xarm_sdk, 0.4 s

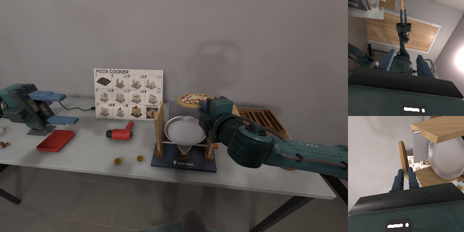R 484 -41 1053, 92 32 -23, -22 -8 -97, 13. L 360 312 1102, 0 -100 -1, 0 -1 100, 60. Base. Camera 115 10 1297, 78 9 -61, 11 -99 0
right.set_servo_cartesian([484.1, -40.7, 1052.9, -103.2, -0.1, -70.6])
right.set_gripper_position(104)
left.set_servo_cartesian([359.9, 311.5, 1101.7, 90.3, -0.2, 0.2])
left.set_gripper_position(463)
base.move(0.0, 0.0, 0.0)

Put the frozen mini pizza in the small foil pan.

right.set_servo_cartesian([474.1, -22.8, 952.6, -103.2, 0.0, -69.5])
right.set_gripper_position(61)
left.set_servo_cartesian([359.7, 311.7, 1101.7, 90.3, -0.1, 0.2])
